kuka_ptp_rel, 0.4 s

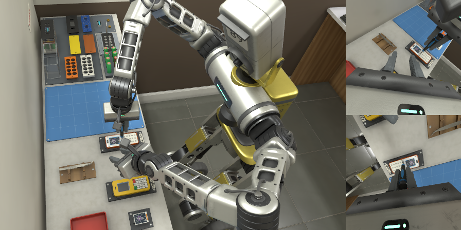R joints 129 14 -134 102 -53 57 160, 421 -72 114, 0 0 -100, 99 -16 0, 16. L joints 120 41 -132 118 -93 13 -163, 461 42 139, 37 -67 -64, -88 -48 0, 34. Torso joints 349. Base. Camera 572 534 1006, -30 -54 -78, -93 34 12

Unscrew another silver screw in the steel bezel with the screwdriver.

R: PTP_REL {A1 -1.00, A2 -0.21, A3 -0.03, A4 -0.27, A5 -0.80, A6 -0.46, A7 -1.32}
R: GRIP(0.3)
L: PTP_REL {A1 -0.03, A2 -0.03, A3 0.01, A4 -0.05, A5 0.09, A6 0.00, A7 -0.09}
